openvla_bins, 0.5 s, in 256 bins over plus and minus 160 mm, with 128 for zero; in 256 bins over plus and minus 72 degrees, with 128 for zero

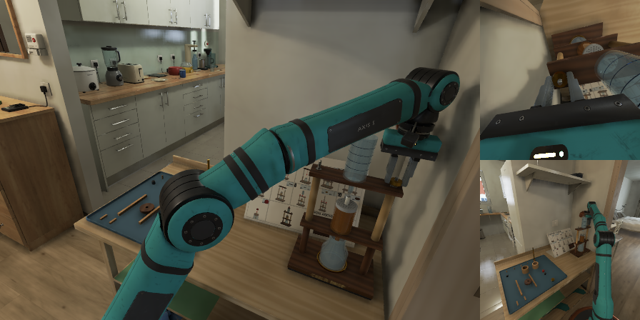R 396 49 650, -4 90 44, -91 -21 35, 27. Base. Camera 676, 4 -90 -44

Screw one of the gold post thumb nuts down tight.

128 128 128 128 128 128 88 128 128 128
